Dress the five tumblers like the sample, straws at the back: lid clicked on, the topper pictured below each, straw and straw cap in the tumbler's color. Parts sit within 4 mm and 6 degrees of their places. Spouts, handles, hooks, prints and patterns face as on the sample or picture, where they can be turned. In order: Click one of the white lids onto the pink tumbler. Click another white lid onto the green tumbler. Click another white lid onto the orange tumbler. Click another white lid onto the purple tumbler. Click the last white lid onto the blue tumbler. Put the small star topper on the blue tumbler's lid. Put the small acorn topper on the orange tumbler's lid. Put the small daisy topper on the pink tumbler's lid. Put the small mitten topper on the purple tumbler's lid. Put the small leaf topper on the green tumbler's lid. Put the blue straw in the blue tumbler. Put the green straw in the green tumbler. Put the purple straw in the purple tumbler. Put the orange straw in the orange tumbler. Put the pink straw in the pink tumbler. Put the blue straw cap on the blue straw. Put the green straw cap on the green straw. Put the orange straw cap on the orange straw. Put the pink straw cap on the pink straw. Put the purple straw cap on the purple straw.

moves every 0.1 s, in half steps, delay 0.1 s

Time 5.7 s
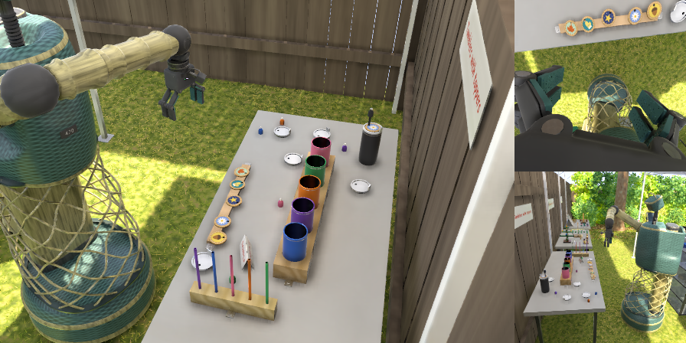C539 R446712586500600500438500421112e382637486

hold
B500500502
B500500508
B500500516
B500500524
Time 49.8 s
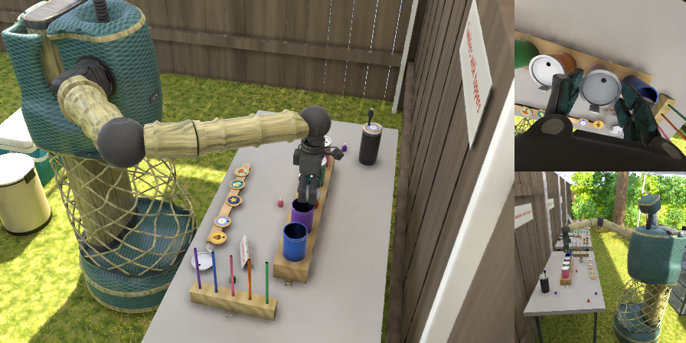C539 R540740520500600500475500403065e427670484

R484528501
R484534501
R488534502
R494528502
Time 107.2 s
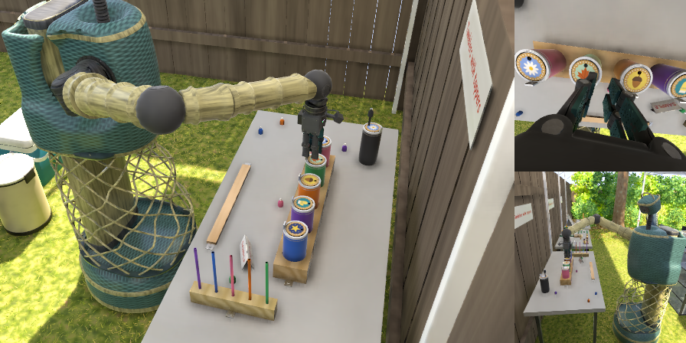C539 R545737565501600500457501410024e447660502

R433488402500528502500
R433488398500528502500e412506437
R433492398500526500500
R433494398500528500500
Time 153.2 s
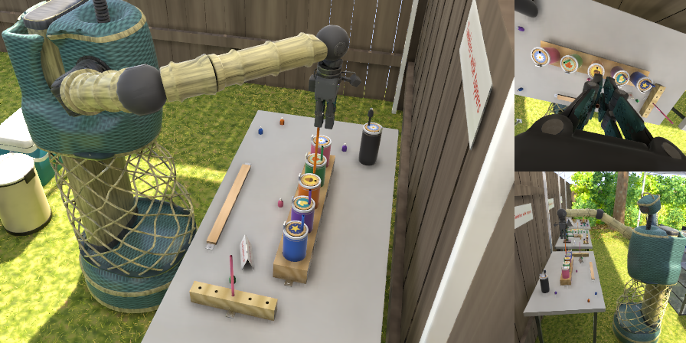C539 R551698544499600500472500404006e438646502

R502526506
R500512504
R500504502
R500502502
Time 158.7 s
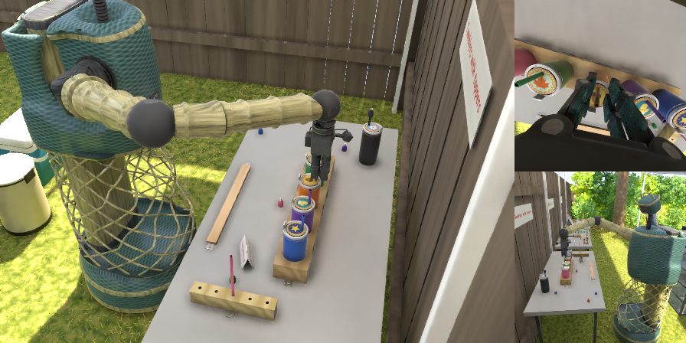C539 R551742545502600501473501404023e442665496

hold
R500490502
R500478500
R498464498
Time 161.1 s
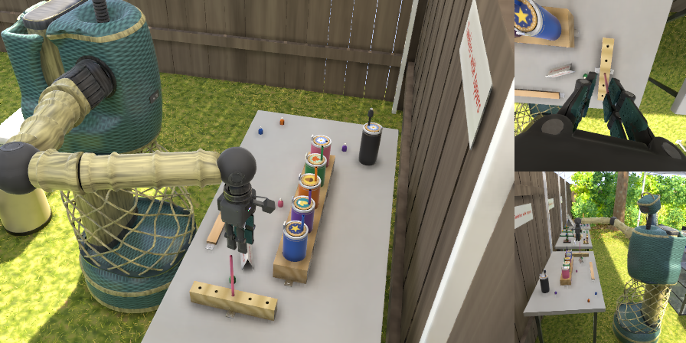C539 R491730461501600500454501411023e372674466

R490508488500502502500
R496506498
hold
hold
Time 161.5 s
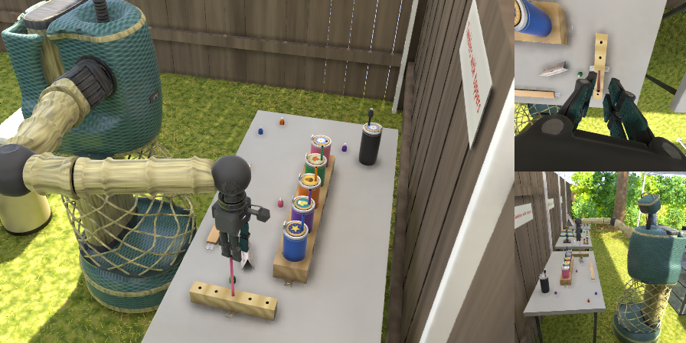C539 R489732458500600501453501412023e369676466

hold
R502498502
hold
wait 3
R500506502
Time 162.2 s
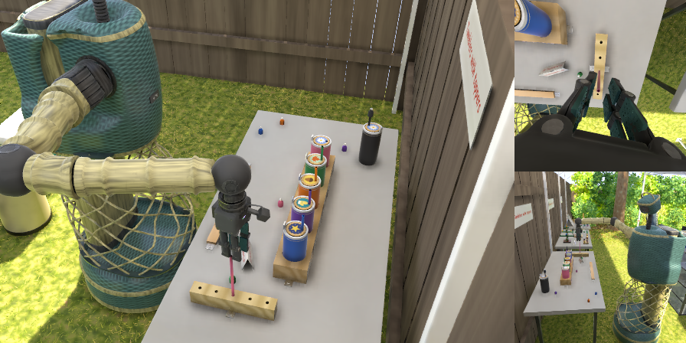C539 R489732458500600500453500412023e370675466

R500514500
R500526500
R500536500
R500538500
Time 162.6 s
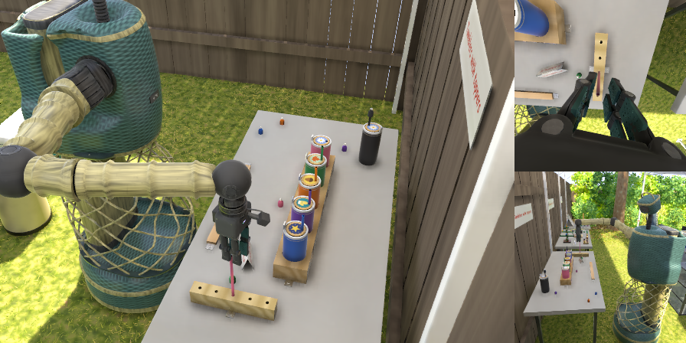C539 R489736458500600500453500412023e370676466

R500536502500500502500
R500526502
R500516502
hold
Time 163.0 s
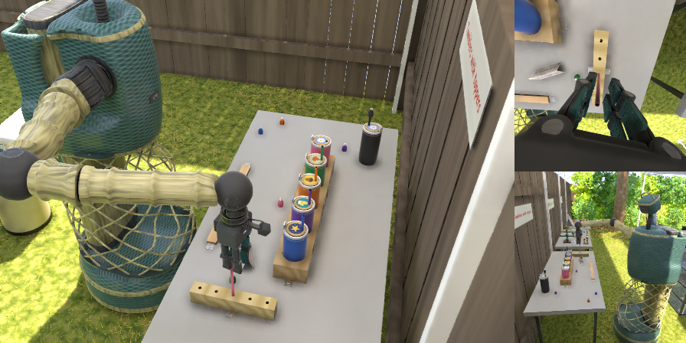C539 R489743457499600501453500412023e370678465

hold
R500498502500500500484
hold
hold
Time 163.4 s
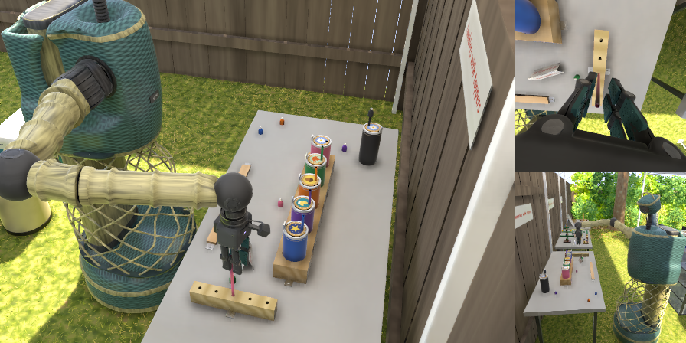C539 R489744458499600501453500412018e370678465

hold
R500498500500500500497
hold
hold
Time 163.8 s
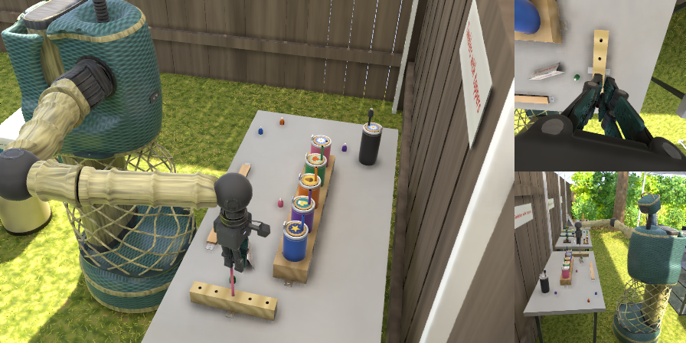C539 R489744457499600501453500412006e370678465

hold
R500490502
R500478502
R500460502
R502444504
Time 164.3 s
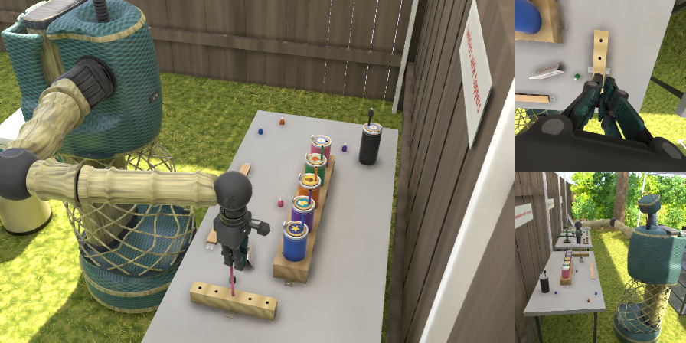C539 R489742457499600501453500412006e370678465

R504424508
R508408514
R511396522500498500500
R515392529e520468509
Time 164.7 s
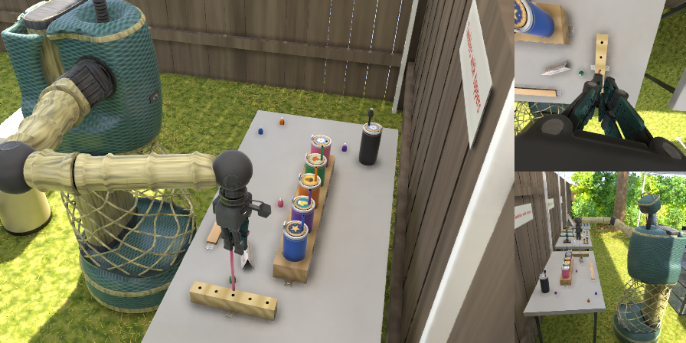C539 R490726459499600501453500412006e371673466

R519390539498496500500
R524392547
R530396557500496502500
R534402565
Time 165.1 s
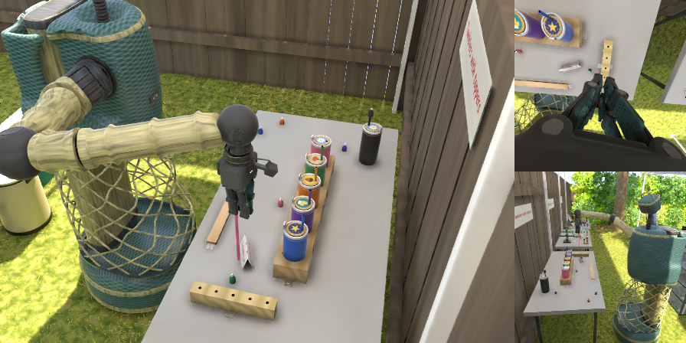C539 R494702466500600500456500410006e376664469

R538416571500496500500
R541428579
R549446590500496500500
R553464598500496500500
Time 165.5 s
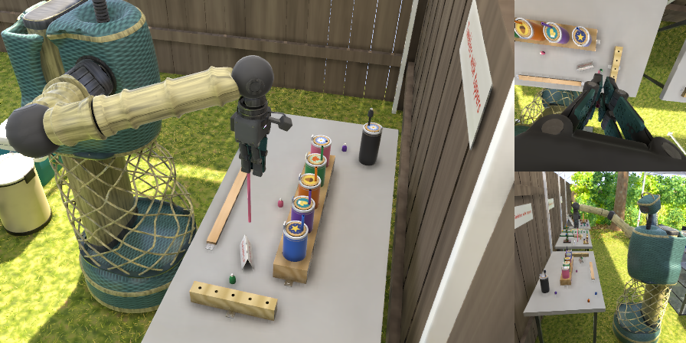C539 R502683482499600500458500409006e386653474

R557480604500496500500
R556490606
R558494606500496498500
R558498608e569482534
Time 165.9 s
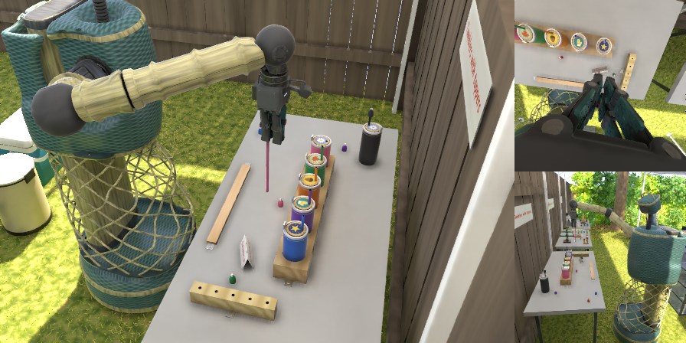C539 R514678504499600500460499408006e400645481

R558498610502496500500
R560500610502496500500
R558498608500496498500
R558500610500496498500
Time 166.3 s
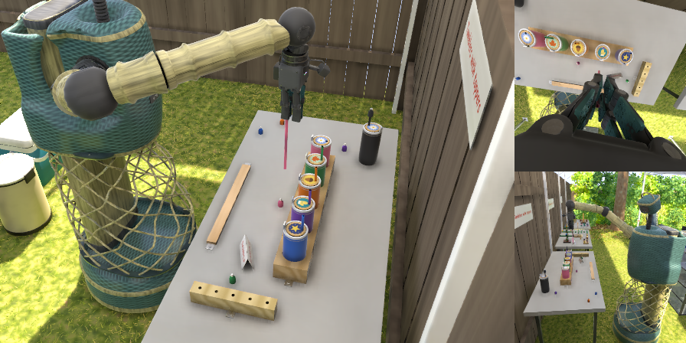C539 R528677528499600500463500407006e416640490

R558500610
R560500610500496500500
R558500610
R558500608500496498500
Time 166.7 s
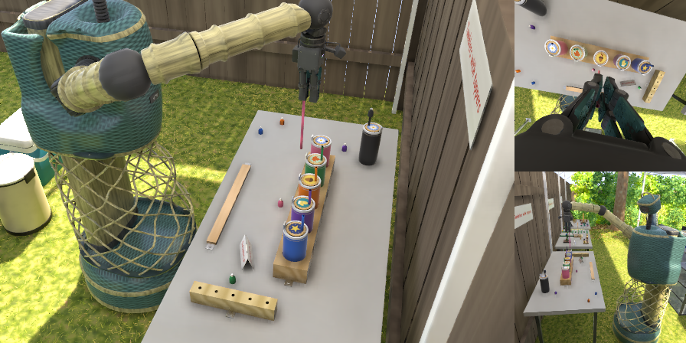C539 R541677552499600500466500406006e433636504

R558502608502496498500
R556506606502496498500
R553516600500496498500
R547530590500496500500
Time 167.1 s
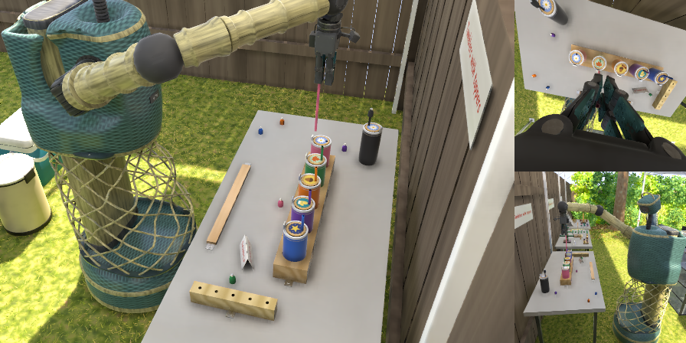C539 R554678575500600500469500405006e448635520

R541550575500496500500
R536564561500496498500
R525570543
R515566529500498498500
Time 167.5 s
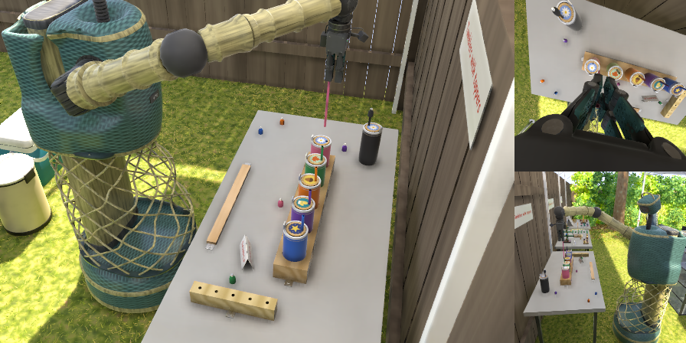C539 R563688593499600500472500404006e460639532

R509558518
R506544512
R502528506
R500514502
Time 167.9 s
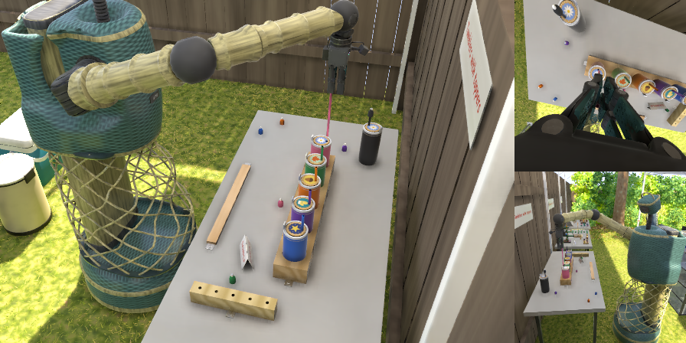C539 R566701598500600500472500404006e464644534

hold
R500502498
hold
hold
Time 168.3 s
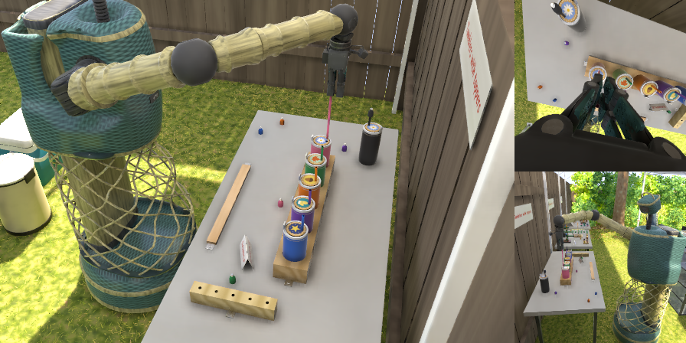C539 R566703598500600500472500404006e465645533

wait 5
R498502502
R498504504
R498508502
R498510502
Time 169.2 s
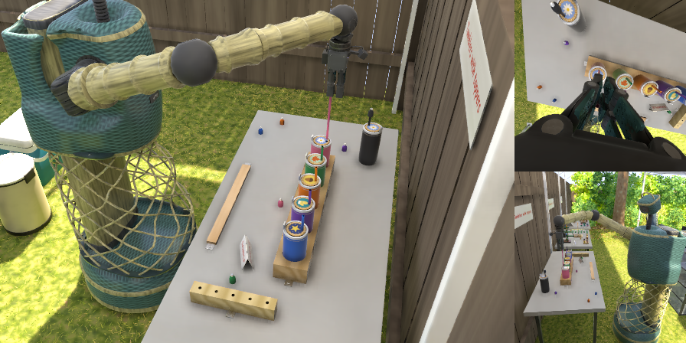C539 R566703598500600500472500404006e465645533

R500510500
R500508500
R500506502
R500506502
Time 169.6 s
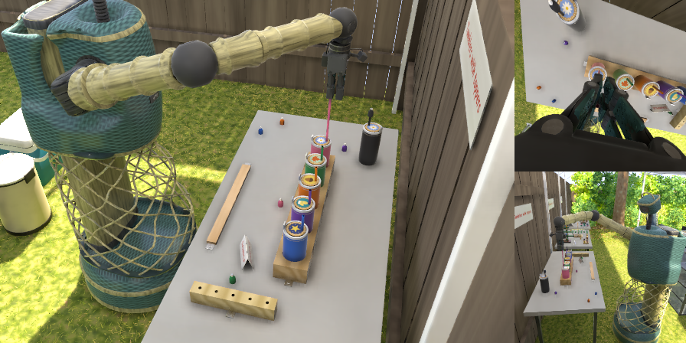C539 R565705598500600500472500404006e465646533

R500508502
R500508500
R500506500
R500500500
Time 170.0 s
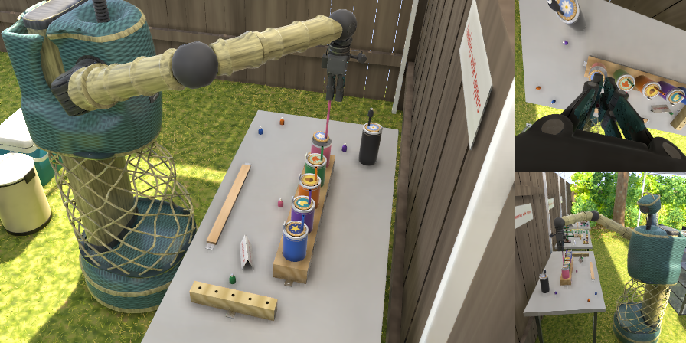C539 R565707598500600500472500404006e465646533

hold
hold
hold
hold
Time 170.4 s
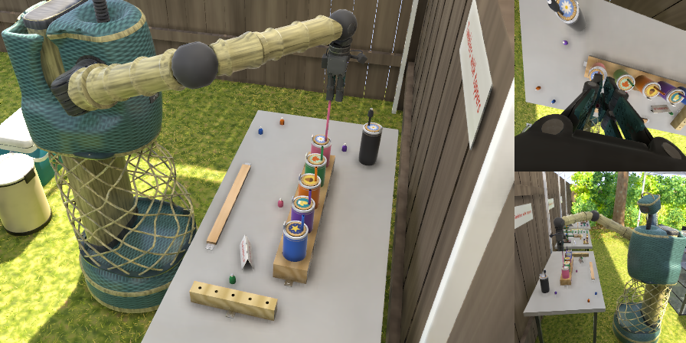C539 R565707598500600500472500404006e465647533

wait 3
R500498500
R500498502
R500498506
R500494506
R500490504
R498492500
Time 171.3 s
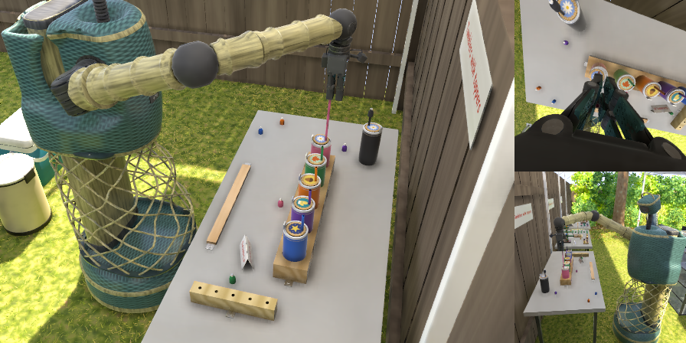C539 R566706599500600500472500404006e465646533

R498500500
R500506500
hold
hold
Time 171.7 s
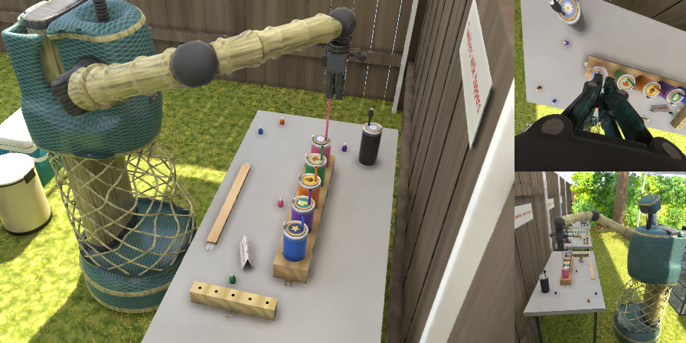C539 R565706599500600500472500404006e465646533

hold
R500510500
R500524500
R500546500
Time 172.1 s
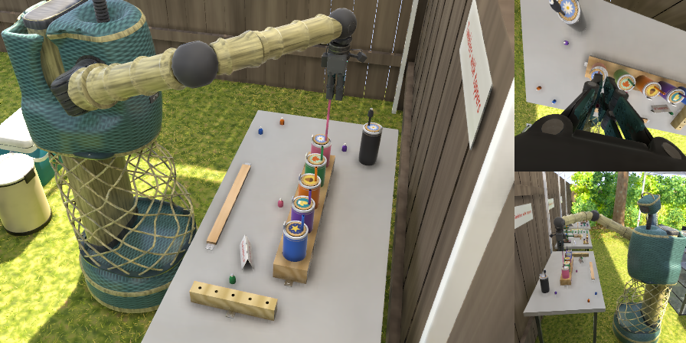C539 R565707599500600500472500404006e465647533

R500576502
R502608500
R504624498
R506504500500500500500
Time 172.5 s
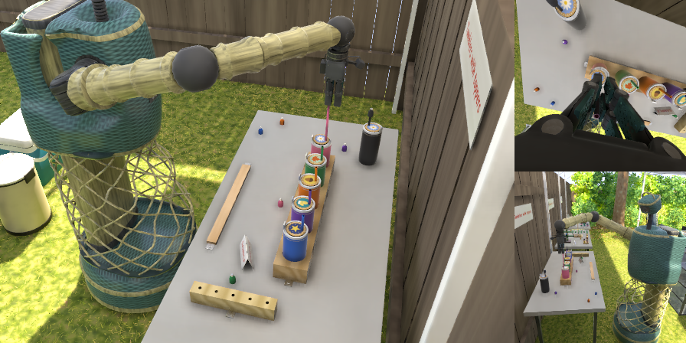C539 R565713599500600500472500404007e466650532

hold
hold
R498500500
hold
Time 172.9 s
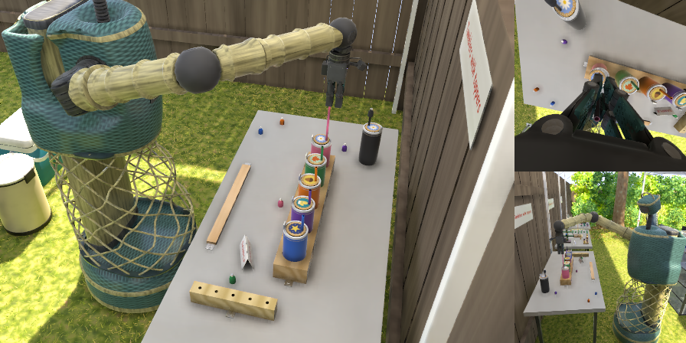C539 R566713599499600500472500404006e467650532

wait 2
R500498500
hold
R500498496
R500498494
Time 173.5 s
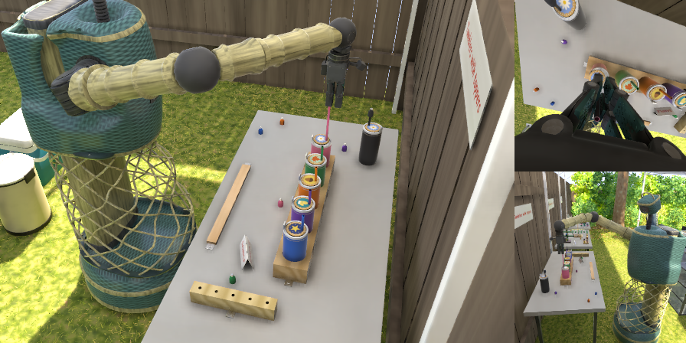C539 R566713599499600500472500404006e466650532

R502498494
R502500494
R500500496
hold
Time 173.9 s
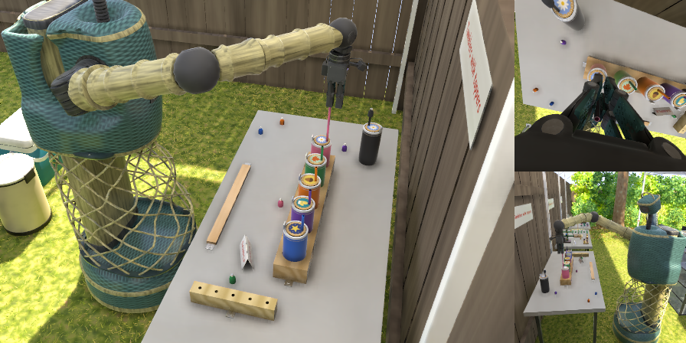C539 R566713598500600500472500404006e466650532

hold
R500500500
hold
hold
hold
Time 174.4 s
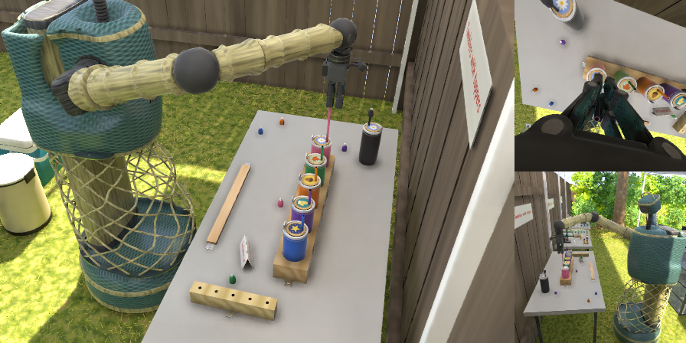C539 R566713597499600500472500404006e466650531

hold
hold
R500500500
R500502500
hold
R500502500
R500502500
hold
R500500500
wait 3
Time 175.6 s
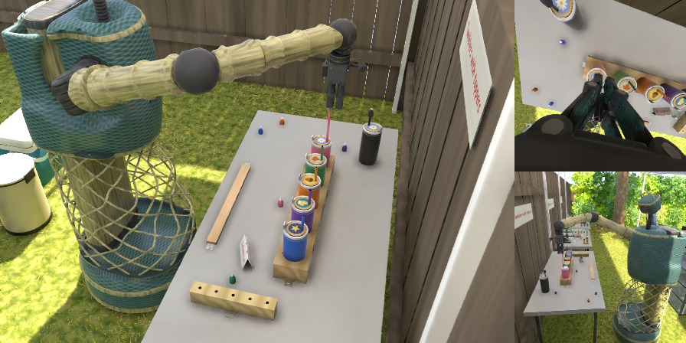C539 R566713597499600500472500404006e466650531

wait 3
R500498500
hold
R500498504
R502498506
R502498508
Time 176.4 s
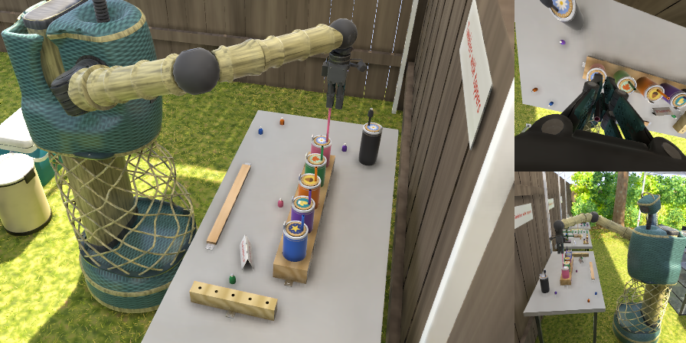C539 R566713597499600500472500404006e466650531

R502500508
R502500506
R500500504
hold
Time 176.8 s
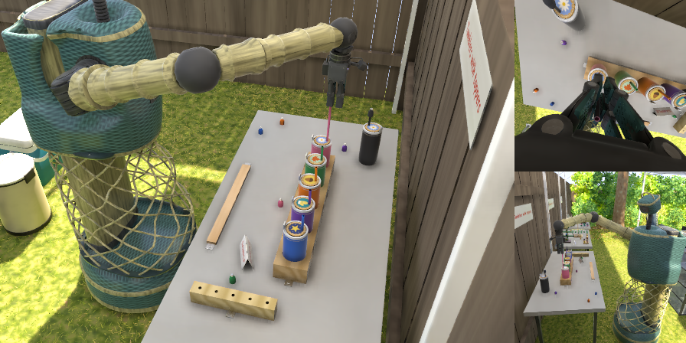C539 R566713599499600500472500404006e467650533

hold
hold
R500500498
R500500496
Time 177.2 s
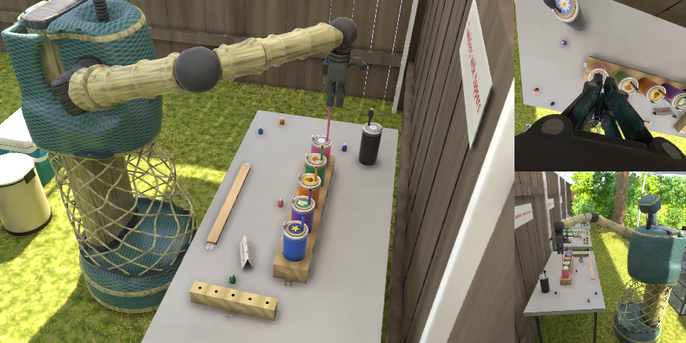C539 R566713599499600500472500404006e467650533

R498500496
hold
R500498500
hold
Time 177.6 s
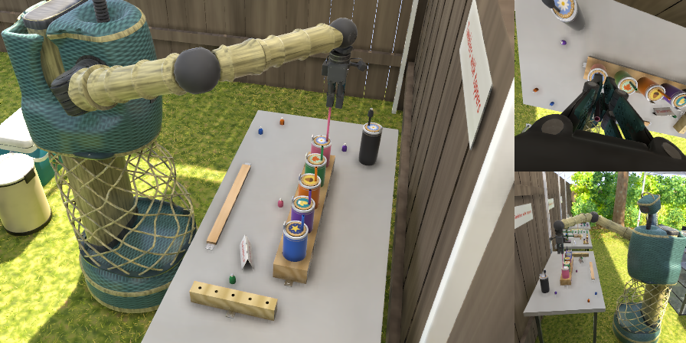C539 R566713598499600500472500404006e466650532

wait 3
R498500500
hold
R500502500
hold
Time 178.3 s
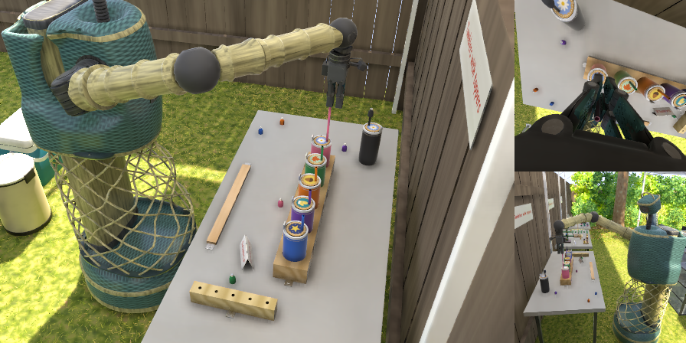C539 R566713598500600500472500404006e466650532

R500504502
R500504502
R500506500
R500506500
